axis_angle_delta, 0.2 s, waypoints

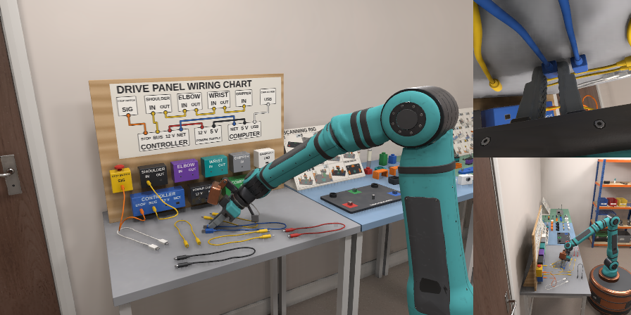R 618 439 16, 19 72 -67, -97 25 0, 14. Camera -416 562 517, 95 -20 -24, -22 -98 -4

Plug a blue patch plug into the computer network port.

position: 0.5 -0.5 3.2; rotation: -0.02 0.03 -1.00 2.8; gripper: 0.0
